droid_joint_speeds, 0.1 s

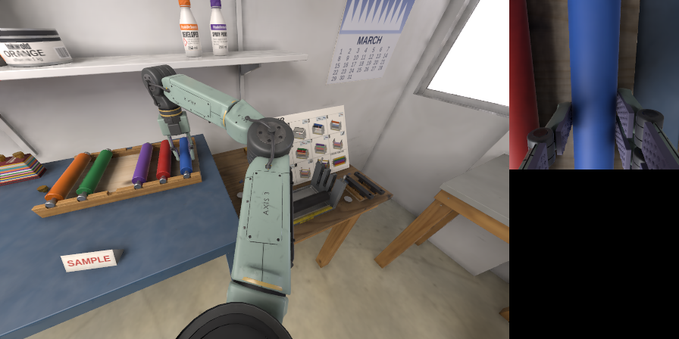R joints 30 110 -82 72 -74 103 42, 806 87 1003, 0 0 -100, 7 -100 0, 37. Torso joints 615. Base. Head -15 39. Camera 238 -23 1355, 74 -21 -64, -27 -96 0

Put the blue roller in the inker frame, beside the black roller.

[-0.05, 0.14, 0.07, -0.18, 0.08, 0.15, -0.07, 0.99, 0.000, 0.000, 0.000, 0.00, 0.00, 0.00]
